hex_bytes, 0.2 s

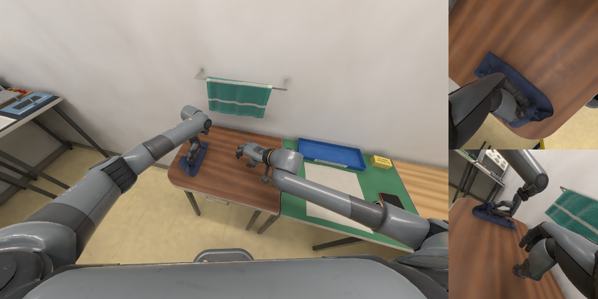R 89 550 377, -20 95 24, -64 -31 70, 39, tips 17 19 124, 26 75 125, 6 75 125, -15 75 121. L -162 600 412, -36 61 -71, -27 -80 -54, 0, tips 9 -39 123, 24 -49 124, 6 -59 124, -13 -51 122. Base. Head -2 52. Camera 1443, 0 78 62, 100 0 0

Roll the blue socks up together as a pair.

80080080080080080097480080080080080080080080080080080080082373F7978D67FF802FFF7F28448398057C68228007E78078007E9809800800800800800
